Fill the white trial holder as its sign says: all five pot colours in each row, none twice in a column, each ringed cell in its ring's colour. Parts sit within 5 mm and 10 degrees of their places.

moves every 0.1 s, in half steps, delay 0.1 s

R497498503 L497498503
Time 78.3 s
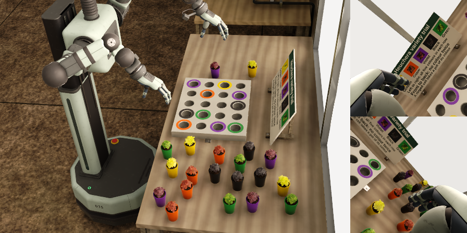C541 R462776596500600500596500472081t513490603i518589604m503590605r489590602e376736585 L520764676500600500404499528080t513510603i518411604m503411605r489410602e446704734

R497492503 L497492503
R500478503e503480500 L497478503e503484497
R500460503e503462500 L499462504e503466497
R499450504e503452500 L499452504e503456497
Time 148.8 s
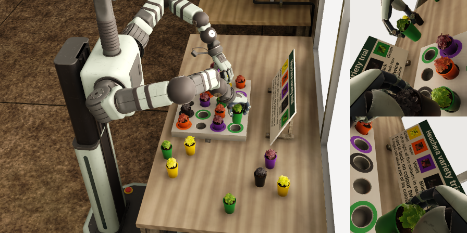C541 R537810609500600500584500554039t513514604i518566606m503565606r489560602e489728542 L528810664500600499437501577039t512488604i517436605m503436605r490442602e464745731

R495524523 L503524528503492500500
R497514503501498499500 L500514508
L497504500
R496498499
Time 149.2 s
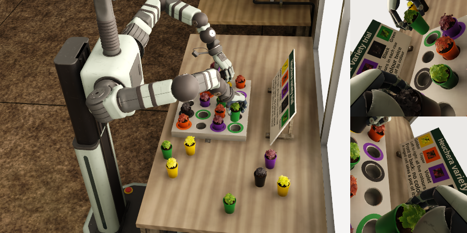C541 R537814614500600500582500558039t513514604i518566606m503565606r489560602e490730545 L529814670500600500432500574039t512488604i517436605m503436605r490442602e463747731

hold
hold
hold
R500498494 L499498496
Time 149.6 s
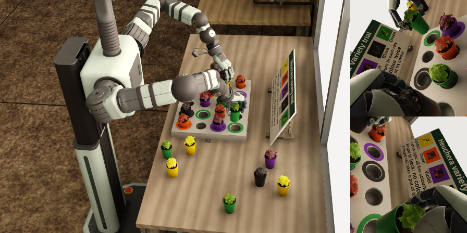C541 R536814615500600500582500558039t513514604i518566606m503565606r489560602e490730545 L529814670500600500432500574039t512488604i517436605m503436605r490442602e463747732

R501500493 L498498493
hold
hold
hold
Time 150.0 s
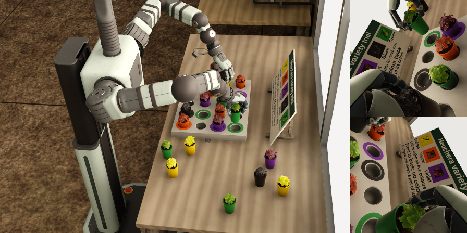C541 R537814614500600500582500558039t513514604i518566606m503565606r489560602e490730545 L529814669500600500432500574039t512488604i517436605m503436605r490442602e463747731

R499518499 L499518499
R501540496 L500540497
R501556496 L500554497
R501558496 L499556499
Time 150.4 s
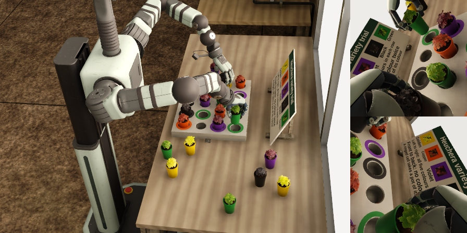C541 R537820614500600500582500558039t513514604i518566606m503565606r489560602e491735545 L529820669499600500432500574039t512488604i517436605m503436605r490442602e466746730

R499552499 L497552500
R496542499e507538504 L496542499
R496528499 L496528499
R497518497 L497516497t499490499i500506500
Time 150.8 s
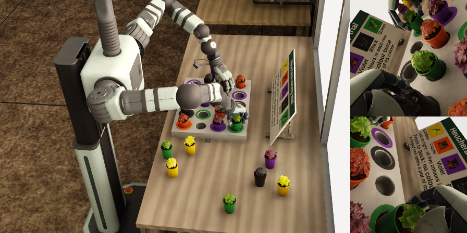C541 R537830614500600500582500558039t513514604i518566606m503565606r489560602e493742546 L529831669499600500432500574039t512488604i517436605m503436605r490442602e469747729

L499506499
R497504497
hold
hold
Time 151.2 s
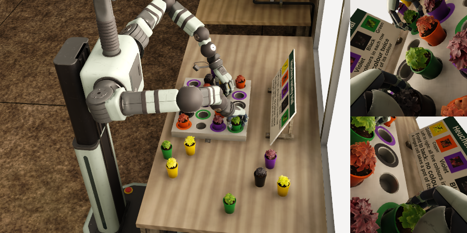C541 R537831614500600501582499558039t513514604i518565606m503565605r489560602e493742546 L529832669500600500432500574038t511488604i518436606m503436605r490442602e469747729

Rt500507499i499496499 L499502499t500493499i500504499m500503500
R499504499t500502500i500499500m500499500 L497504500t500498500i500501500m500501500
Rt500499500i500501500m500501500 Lt500501500i500499500m500499500
Rr500501500 Lr500499500
Ri500501500m500501500r500502500 Lt500501500i500499500m500499500r500498500
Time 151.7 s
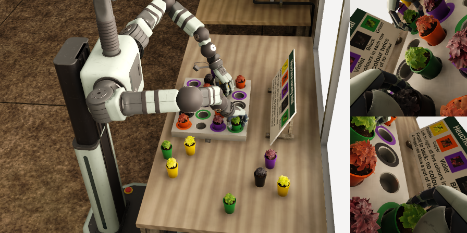C541 R538832614500600500582500558041t513512604i518566605m503565605r489560602e493743547 L529832669500600500432500574041t511489604i518435606m503435605r490442602e470747729

Rt500499500i500501500m500502500 L499498499t500501500i500499500m500499500r500498500
R497494497t500497500i500503500m500504500r500504500 L497494497t500503500i500497500m500497500r500496500
R497488497t500493500i500506500m500507500r500508500 L497488497t500506500i500492500m500493500r500491500
R497478497t500491500i500509500m500509500r500513500 L499474499t501508500i500490500m500491500r500485500
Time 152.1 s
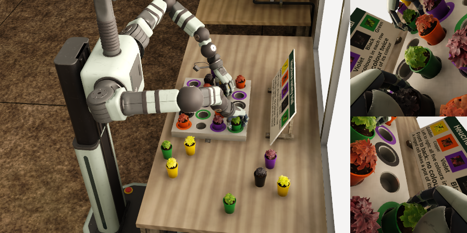C541 R538831613500600500582500558048t513509604i518570606m503570605r489565602e493742546 L529832669499600500432500574047t511492604i518431606m503432605r489437602e469747729

R499468496t500491500i500509500m500509500r500514500 L496460496t501509500i500490500m500490500r500484500
R507456482 L491442483t501506500
R514448466500502500500 L488428463500498500500m501496500
R516452440500506500500 L493430435
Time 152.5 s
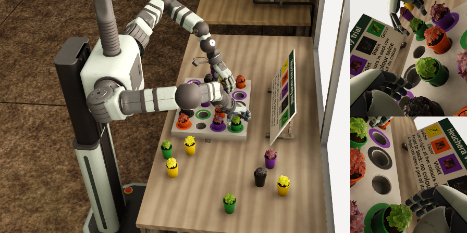C541 R539823610500600500582500557065t513501604i518578606m503578605r489578602e491736543 L528821666500600500432500573065t512500604i518422606m503422605r489422602e467745730

R511462419500506500500 L500442411500498500500e559450462
R506474405500506500500 L510460398500496500500e578446445
R500480402500508500500 L517474394t500499500
R493486404500508500500e468492430 L521482392500496500500
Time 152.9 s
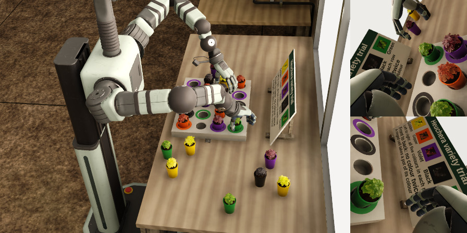C541 R541817592500600500585500553066t513500604i518578606m503578605r489579602e486731530 L530812646500600500430500572066t512500604i518422606m504422605r489421602e481734719

R487490404500506500500e463498428 L525488394
R483496403500506500500e459500430 L529494395499496499500
R480496403500508500500e457500436 L532496395499496499500
R477498403500508500500e452502437 L537498396
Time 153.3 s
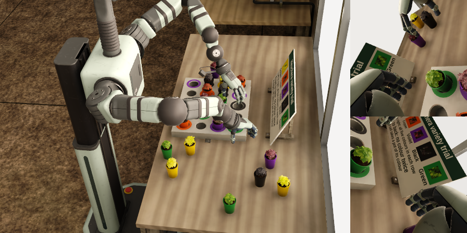C541 R539816572500600500587500549066t513500604i518578606m503578605r489579602e477730515 L537811625499600500428500570065t512500604i518422606m504422605r489421602e497728699

R476498404500508500500e450504440 L538496398499496499500
R474498406499506501500e448504444 L539498399
R473498407499506501500 L541498400500496500500
R472498409500508500500 L544498403
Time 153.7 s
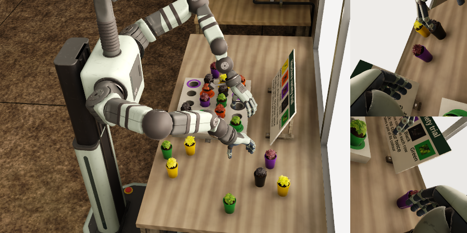C541 R534816552500600500590500544066t513500604i518578606m503578605r489579602e466731502 L546811603499600500427500568065t512500604i518422606m504422605r489421602e506727678

R469500409500508500500 L544498403500496497500
R469498409500508500500 L544500403500496497500
R470498410500506500500 L545502405499496499500
R472500411499506501500 L547504406499496499500
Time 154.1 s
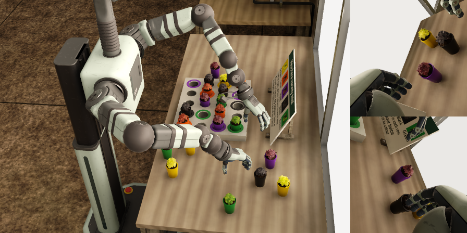C541 R529816533500600501592499539066t513500604i518578606m503578605r489579602e452733493 L555811583500600500425500566065t512500604i518422606m504422605r489421602e509731655

R472500417499506501500e444518471 L547510409
R475502428500506500500 L540518422500496500500
R478504442500506500500 L532522439
R485504458 L521522461
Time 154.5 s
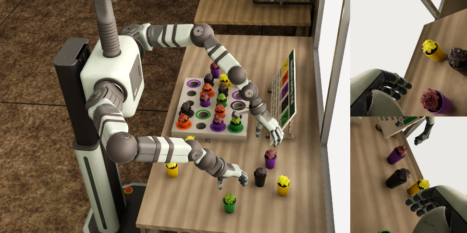C541 R524817517500600501593500535066t513500604i518578606m503578605r489579602e442736488 L564815565499600501424499565065t512500604i518422606m504422605r489421602e506741634

R490504476 L511520483
R494502492 L504512499
L500504503
hold
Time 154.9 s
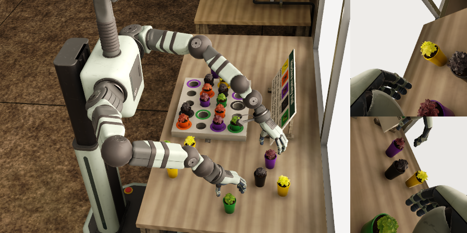C541 R523817513500600500594500535066t513500604i518578606m503578605r489579602e440737487 L566818562499600500424499564065t512500604i518422606m504422605r489421602e504745630

R497498500
hold
hold
R499498504 L497498506
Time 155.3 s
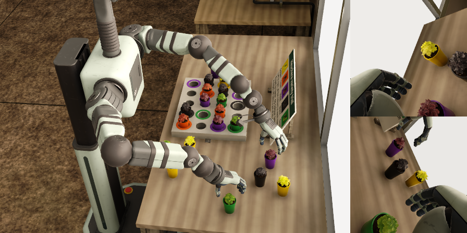C541 R523817513500600500594500535066t513500604i518578606m503578605r489579602e439737487 L566818562500600500424500564065t512500604i518422606m504422605r489421602e504745629

L497498509
hold
R499498504
hold
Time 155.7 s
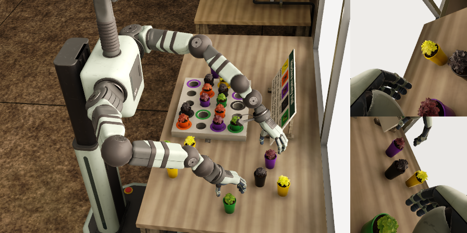C541 R523817513500600500594500535066t513500604i518578606m503578605r489579602e440737487 L566818563500600500423500564065t512500604i518422606m504422605r489421602e505745630

hold
R497522503 L496522504
R499544504 L497546506
R500558503 L499558504
R500554503499500499500 L500556503
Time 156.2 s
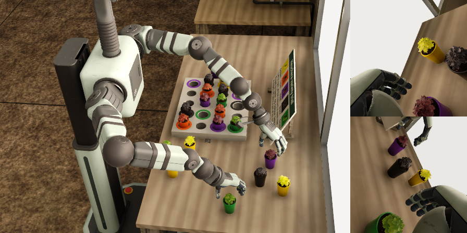C541 R523824514500600500594500535066t513500604i518578606m503578605r489579602e443739487 L566824563500600500423500564065t512500604i518422606m504422605r489421602e505750629

R497542503 L497544503499500499500
R497528503 L496528504
R497512503 L496510504
L496502504
